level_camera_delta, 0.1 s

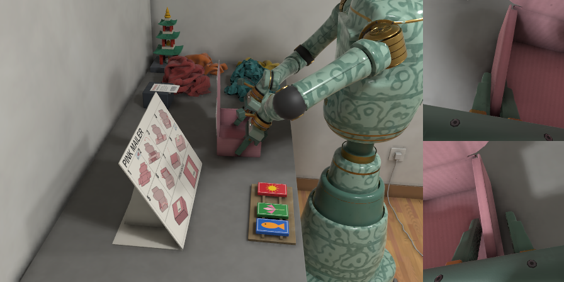R 116 832 1598, -57 82 1, 4 2 100, 36. L 111 833 1368, -51 86 3, 6 1 100, 9. Base. Camera 1659, 1 50 86, 100 -2 0

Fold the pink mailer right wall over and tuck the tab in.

R499494501500500503500 L499500499499501501491 B500500500
